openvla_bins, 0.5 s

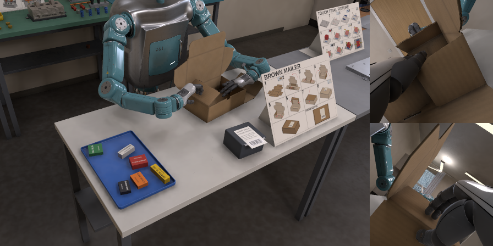R 44 -114 1500, 42 20 89, 54 -84 -7, 31, tips 15 25 124, 21 69 125, 4 72 125. L 216 -128 1689, -50 77 39, 52 -8 85, 28, tips 50 -106 74, 27 -143 97, 4 -154 102. Base. Camera 905, 6 -80 -60

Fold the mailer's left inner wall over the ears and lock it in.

130 132 141 108 84 159 94 127 127 128 128 129 128 128 127 128 128 128 128 128 128 128 74 128 128 128 128 128 128 128 128 128 128 128 128
